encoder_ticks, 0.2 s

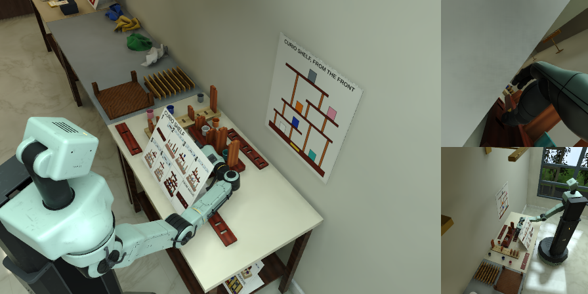R joints -82 40 50 82 -70 -105, -61 734 847, -55 49 -68, -73 12 68, 80, tips 19 7 149, 31 106 150, 8 105 150, -14 48 80. Torso joints 543. Base. Camera 564 -245 2111, -33 61 -72, 86 50 4
1110,2498,2611,2983,1256,850,80,19,7,149,31,106,150,8,105,150,-14,48,80,543,0,0,2048

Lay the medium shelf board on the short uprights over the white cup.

1110,2502,2591,2989,1258,834,80,19,7,149,31,106,150,8,106,150,-14,49,80,543,0,0,2048
